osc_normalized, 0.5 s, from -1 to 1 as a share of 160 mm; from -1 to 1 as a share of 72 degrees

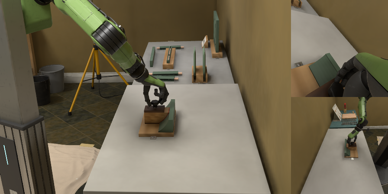R 289 -435 105, 1 -2 -100, 82 -57 2, 36, tips 15 20 124, 24 71 125, 7 71 125, -10 43 56. Base. Camera -1076 -1287 771, 78 51 -37, 53 -84 -5

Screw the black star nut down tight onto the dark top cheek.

[-0.002, 0.007, 0.006, 0.003, 0.009, 0.608, 0.25, 0.001, 0.010, 0.000, -0.006, 0.002, 0.000, 0.000, 0.006, 0.000, 0.000, -0.014, 0.041, 0.000, 0.000, 0.000]
